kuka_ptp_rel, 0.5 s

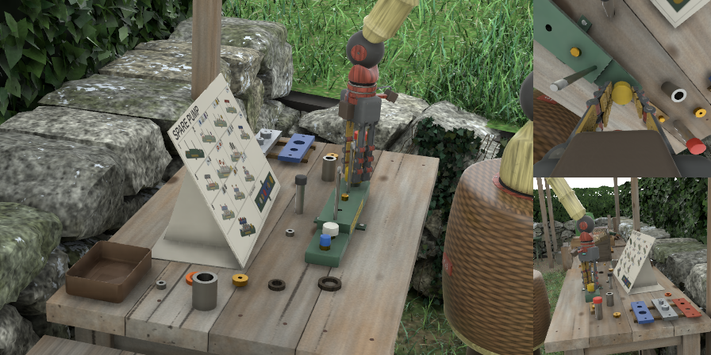R joints 31 -1 38 114 0 28 -57, 377 -210 75, 0 -1 -100, 43 -90 1, 40. Torso joints 229. Base. Camera 751 1636 804, -9 -92 -38, -100 8 5

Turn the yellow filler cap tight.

PTP_REL {A1 -0.34, A2 0.08, A3 0.12, A4 -0.29, A5 -0.73, A6 0.27, A7 60.74}
GRIP(29.9)
